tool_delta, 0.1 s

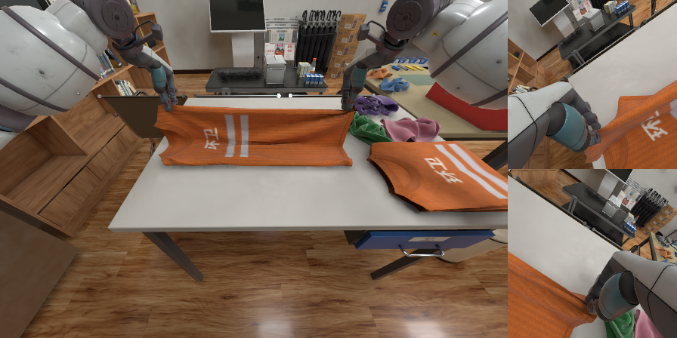R 313 257 553, -1 99 -16, 0 16 99, 0, tips 17 49 153, 27 58 153, 6 64 154. L -286 257 552, 0 99 -17, 0 -17 -99, 0, tips 23 -46 154, 32 -66 155, 6 -62 154. Base. Head 0 46. Camera 1218, 0 72 70, 100 0 0

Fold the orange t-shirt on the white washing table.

R499479485503500500500t508527489i501485494m501492496 L500522486497500500500t501469487i497518491m501509495 B500500500
